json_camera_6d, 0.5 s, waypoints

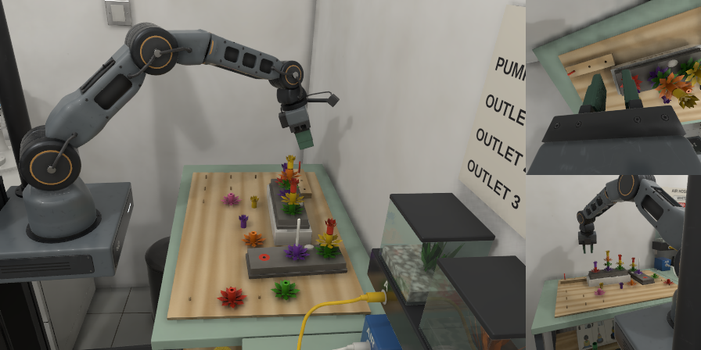R 115 -92 1120, 31 86 41, -4 44 -90, 28. Base. Camera 613, 3 -89 -45
{"arm": {"position": [0.115, -0.092, 1.120], "rotation": [0.950, -0.260, -0.175, -0.043, 0.444, -0.895], "gripper": 0.028}, "base": [0.000, 0.000, 0.000]}

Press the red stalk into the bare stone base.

{"arm": {"position": [0.100, -0.103, 1.242], "rotation": [0.945, -0.305, -0.117, 0.036, 0.452, -0.891], "gripper": 0.027}, "base": [0.000, 0.000, 0.000]}
